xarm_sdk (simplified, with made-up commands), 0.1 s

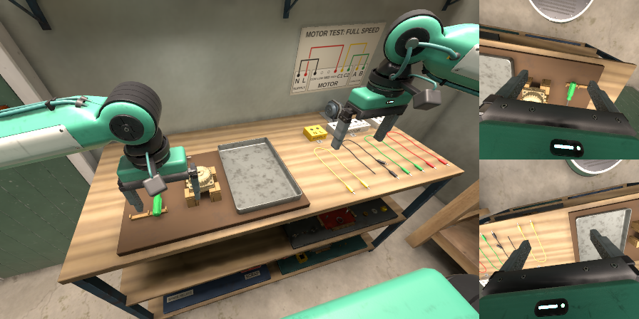R 423 -394 300, 0 0 -100, 0 100 0, 110. L 421 57 230, 0 0 -100, 0 100 0, 110. Base. Camera 135 -27 582, 71 -19 -68, -26 -97 0
right.set_servo_cartesian([423.4, -394.3, 299.9, 179.8, -0.2, -180.0])
right.set_gripper_position(850)
left.set_servo_cartesian([420.6, 56.7, 229.9, 179.8, -0.1, -180.0])
left.set_gripper_position(850)
base.move(0.0, 0.0, 0.0)

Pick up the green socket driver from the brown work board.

right.set_servo_cartesian([423.2, -393.2, 300.4, 179.9, -0.1, -180.0])
left.set_servo_cartesian([420.3, 57.5, 229.9, 180.0, 0.0, -180.0])
base.move(4.8, -26.0, 1.0)
